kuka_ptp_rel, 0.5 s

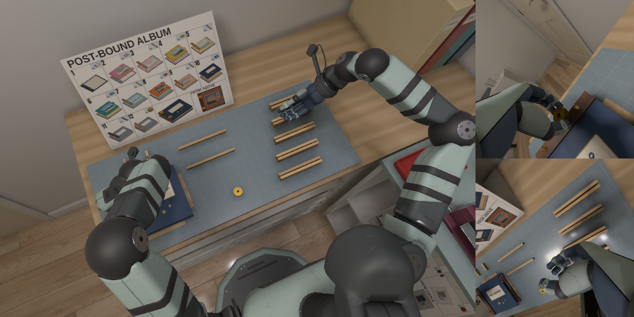R joints 122 52 76 89 69 -44 45, 507 -172 188, -2 96 -28, 16 -28 -95, 17, tips 13 24 104, 17 54 105, 3 54 105, -11 55 102. L joints 141 11 20 104 66 -22 57, 482 328 77, 0 0 -100, -9 -100 0, 18, tips 12 -25 104, 19 -55 105, 4 -55 105, -8 -36 47. Torso joints 637. Base. Camera 154 119 952, 33 -15 -93, -40 -92 1

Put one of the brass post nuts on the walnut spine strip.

R: PTP_REL {A1 0.05, A2 0.11, A3 0.06, A4 0.18, A5 0.01, A6 0.05, A7 0.09}
L: PTP_REL {A1 -2.32, A2 -1.80, A3 -1.01, A4 -6.43, A5 -0.28, A6 -2.14, A7 -3.31}
L: GRIP(2.6)
